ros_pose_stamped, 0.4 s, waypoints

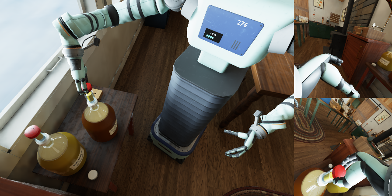R 506 -325 1020, 0 0 -100, 71 70 -1, 35, tips 13 15 105, 18 62 105, 4 63 105. L 271 235 846, 34 -78 -53, -91 -42 3, 81, tips 13 10 103, 18 -89 104, 3 -89 105. Base. Camera 680 62 1485, -49 -31 -82, -59 80 5
right_pose: {position: {x: 0.5058, y: -0.3252, z: 1.0202}, orientation: {x: -0.384, y: -0.923, z: 0.003, w: 0.001}}
right_gripper: {position: 0.0348}
right_thumb: {thumb_x: 0.0127, thumb_y: 0.0151, thumb_z: 0.1046}
right_index: {index_x: 0.0181, index_y: 0.0622, index_z: 0.1051}
right_middle: {middle_x: 0.0037, middle_y: 0.0627, middle_z: 0.1052}
left_pose: {position: {x: 0.2708, y: 0.2349, z: 0.8455}, orientation: {x: 0.740, y: -0.464, z: 0.401, w: 0.274}}
left_gripper: {position: 0.0806}
left_thumb: {thumb_x: 0.0127, thumb_y: 0.0103, thumb_z: 0.1033}
left_index: {index_x: 0.0178, index_y: -0.0890, index_z: 0.1043}
left_middle: {middle_x: 0.0034, middle_y: -0.0895, middle_z: 0.1053}
base: {forward: 0.0000, left: 0.0000, turn_left: 0.000}

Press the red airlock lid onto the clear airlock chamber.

right_pose: {position: {x: 0.5048, y: -0.3242, z: 1.0097}, orientation: {x: -0.384, y: -0.923, z: 0.006, w: -0.005}}
right_gripper: {position: 0.0202}
right_thumb: {thumb_x: 0.0152, thumb_y: 0.0454, thumb_z: 0.0955}
right_index: {index_x: 0.0167, index_y: 0.0426, index_z: 0.0992}
right_middle: {middle_x: 0.0037, middle_y: 0.0521, middle_z: 0.1023}
left_pose: {position: {x: 0.2707, y: 0.2349, z: 0.8457}, orientation: {x: 0.740, y: -0.464, z: 0.401, w: 0.274}}
